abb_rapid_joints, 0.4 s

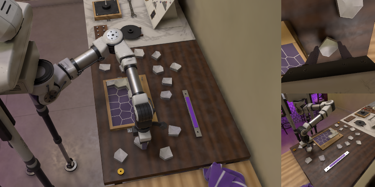R joints -39 101 98 120 84 78 -86, 636 -141 36, -1 0 -100, 12 -99 0, 59. Torso joints 637. Base. Camera 574 -752 1154, 5 62 -78, 100 -8 0
MoveAbsJ [-39.4,100.8,97.7,119.9,84.0,78.3,-85.9], vmax, fine, tool0;
g_MoveTo 58.8;
Set_torso [637.4];
Set_base [0.0,0.0,0.0];

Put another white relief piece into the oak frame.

MoveAbsJ [-48.9,104.3,92.9,124.8,79.5,79.7,-90.4], vmax, fine, tool0;
g_MoveTo 49.0;
Set_base [-0.1,0.2,0.0];
